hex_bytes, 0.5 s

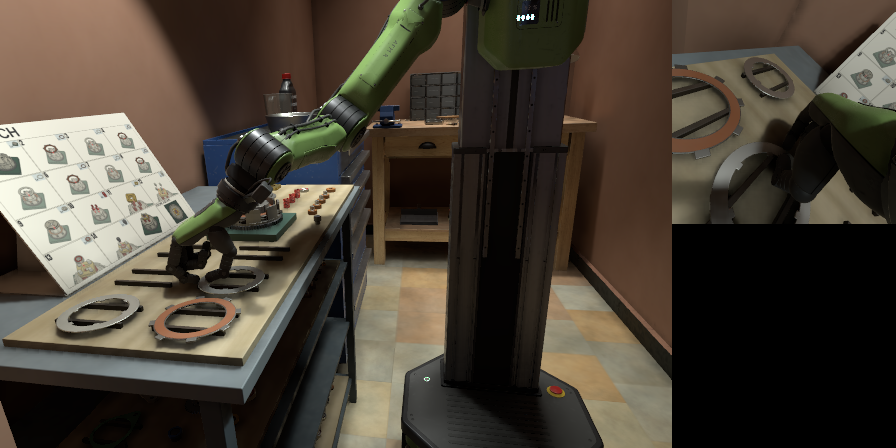R -223 286 603, -4 100 -2, -99 -4 -14, 1, tips 18 35 106, 18 58 108, 7 43 71, -10 41 63. Base. Camera 1121, -1 31 95, 100 5 0

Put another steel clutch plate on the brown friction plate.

7E081567F7DD7F18BAFF07F981E7F57FF7EC8008018017E680080D7EC800800800
